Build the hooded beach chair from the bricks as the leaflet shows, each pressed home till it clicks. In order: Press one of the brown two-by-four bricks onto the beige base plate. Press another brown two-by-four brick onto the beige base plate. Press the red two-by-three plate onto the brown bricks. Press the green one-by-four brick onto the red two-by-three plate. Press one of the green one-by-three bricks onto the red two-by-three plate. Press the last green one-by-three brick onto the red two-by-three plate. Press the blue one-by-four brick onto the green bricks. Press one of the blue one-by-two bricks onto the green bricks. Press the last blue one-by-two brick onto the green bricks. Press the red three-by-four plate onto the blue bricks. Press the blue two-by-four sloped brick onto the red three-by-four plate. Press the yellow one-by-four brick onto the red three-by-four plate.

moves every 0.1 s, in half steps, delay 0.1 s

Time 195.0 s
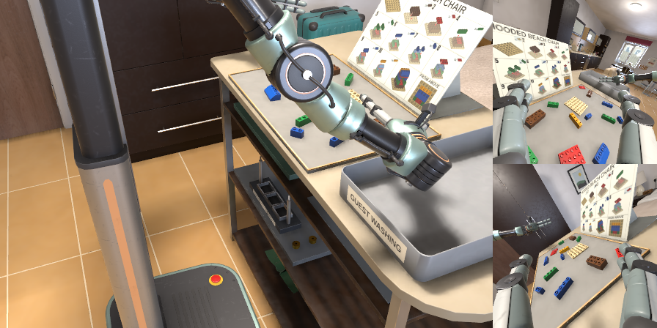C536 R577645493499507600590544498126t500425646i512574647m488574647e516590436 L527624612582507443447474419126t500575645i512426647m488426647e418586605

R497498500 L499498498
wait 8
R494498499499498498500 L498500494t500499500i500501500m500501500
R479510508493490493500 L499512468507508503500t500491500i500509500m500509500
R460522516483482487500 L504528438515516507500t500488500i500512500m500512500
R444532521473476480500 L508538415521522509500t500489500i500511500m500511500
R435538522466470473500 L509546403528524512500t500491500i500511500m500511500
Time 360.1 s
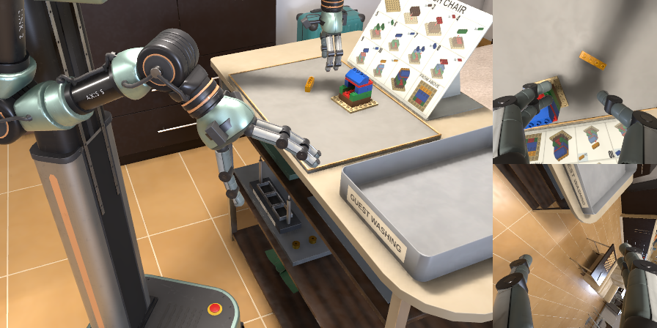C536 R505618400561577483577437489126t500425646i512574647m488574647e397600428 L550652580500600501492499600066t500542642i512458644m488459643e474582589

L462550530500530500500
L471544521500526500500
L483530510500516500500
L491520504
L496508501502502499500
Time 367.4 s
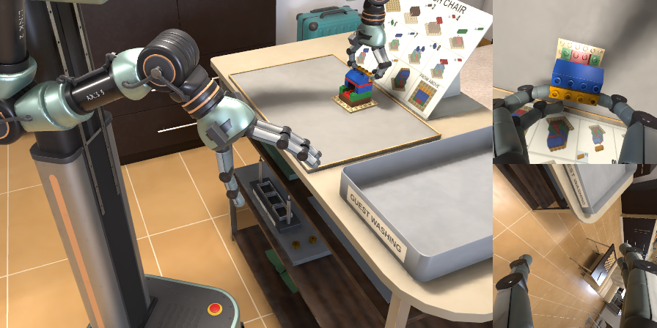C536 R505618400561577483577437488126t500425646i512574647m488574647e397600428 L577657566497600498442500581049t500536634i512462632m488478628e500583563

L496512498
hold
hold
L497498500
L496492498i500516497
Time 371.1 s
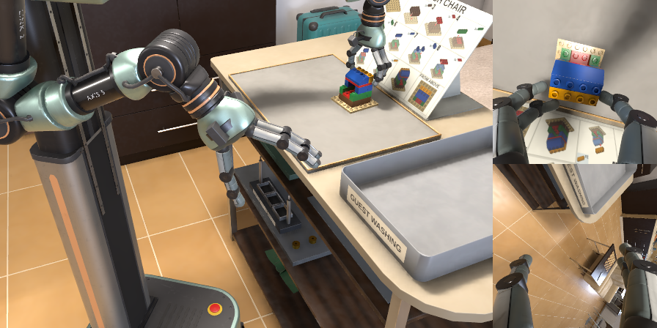C536 R505618400561577483577437488126t500425646i512574647m488574647e397600428 L577658566497600498442500581070t500545643i512452644m488466639e500583563

Lm500495504
Lt500501500m500497501
Lt500499499i500502500
Lt500500499i500501500
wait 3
L497492500
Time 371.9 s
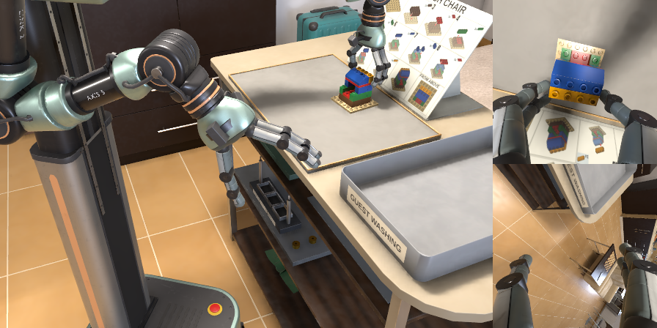C536 R505618400561577483577437488126t500425646i512574647m488574647e397600428 L577658566497600498442500581072t500545645i512456647m488456646e500583563

L497480500
L494464499
L494450499
L490444500503500490500
L478446496505500479500
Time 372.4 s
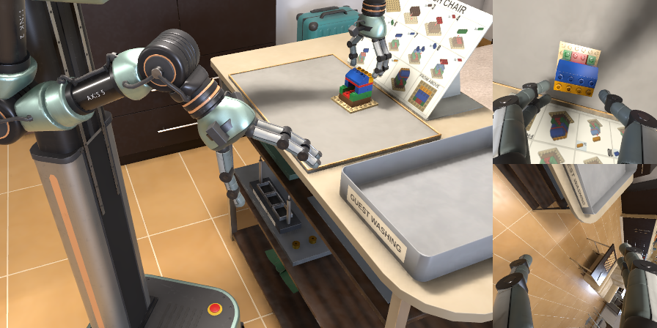C536 R505618400561577483577437488126t500425646i512574647m488574647e397600428 L576649566499600498442501581072t500545645i512456647m488456646e498584565

L465452493507500473500
L460452492509500464500
L459452490508500457500
L457452489508500453500
L457452489509500451500
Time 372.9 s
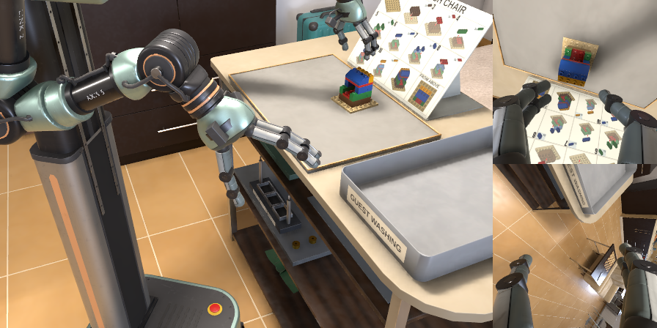C536 R505618400561577483577437488126t500425646i512574647m488574647e397600428 L568636564531595506444513582072t500545645i512456647m488456646e476586582

L459454488508500457500
L463460487507502465500
L474480491504502478500
L485496496
L493502497500500497500
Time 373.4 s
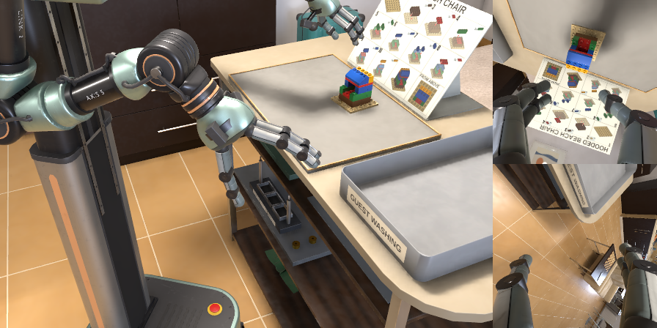C536 R505618400561577483577437488126t500425646i512574647m488574647e397600428 L559627562559580511450525583072t500545645i512456647m488456646e458577598

hold
hold
hold
hold
hold
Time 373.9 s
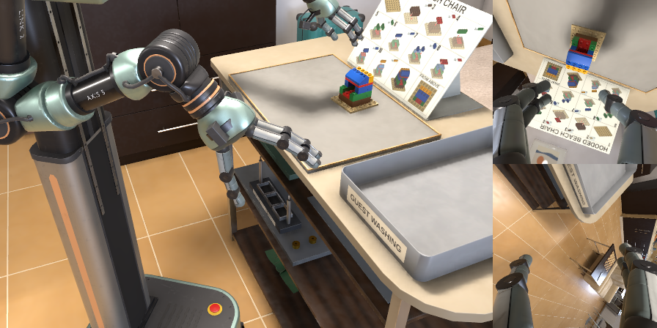C536 R505618400561577483577437488126t500425646i512574647m488574647e397600428 L559627562559580511450525583072t500545645i512456647m488456646e457577598

hold
hold
hold
hold
hold
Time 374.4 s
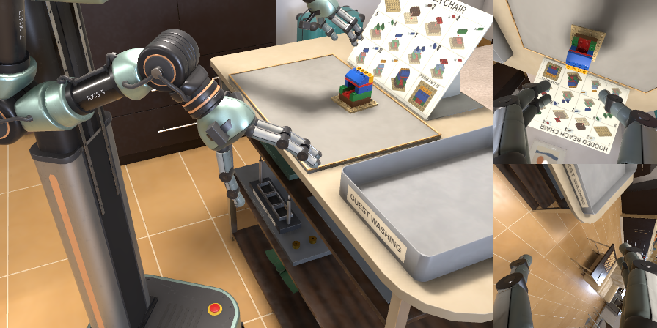C536 R505618400561577483577437488126t500425646i512574647m488574647e397600428 L559628562559580511450525583072t500545645i512456647m488456646e457577598

done
